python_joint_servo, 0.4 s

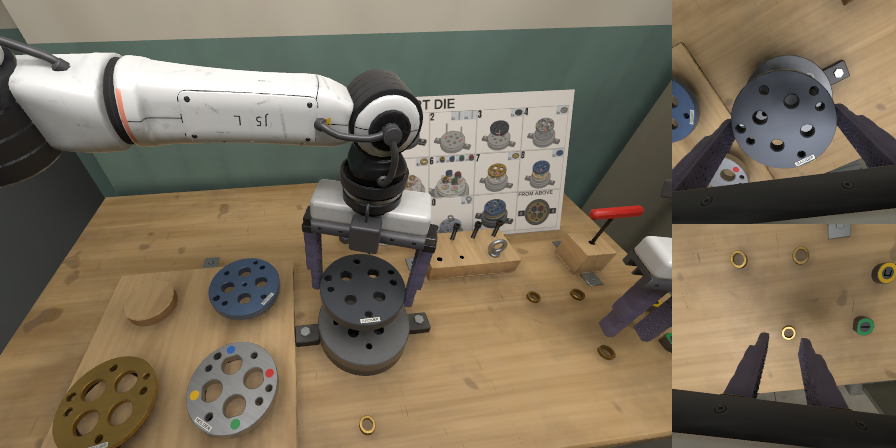R joints 110 78 -117 107 -89 82 -146, 403 -423 68, 0 -1 -100, -11 -99 1, 38. L joints 101 8 -98 89 -79 84 -111, 425 -27 122, 0 0 -100, -19 -98 0, 123. Torso joints 385. Base. Camera 153 2 501, 73 3 -68, 3 -100 0
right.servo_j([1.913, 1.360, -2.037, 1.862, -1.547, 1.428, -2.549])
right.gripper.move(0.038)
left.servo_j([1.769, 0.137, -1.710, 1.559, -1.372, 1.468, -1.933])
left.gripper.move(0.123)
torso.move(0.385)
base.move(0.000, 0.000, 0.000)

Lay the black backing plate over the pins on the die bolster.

right.servo_j([1.912, 1.364, -2.037, 1.865, -1.548, 1.425, -2.549])
left.servo_j([1.738, 0.115, -1.714, 1.550, -1.405, 1.452, -1.923])
left.gripper.move(0.113)
torso.move(0.386)
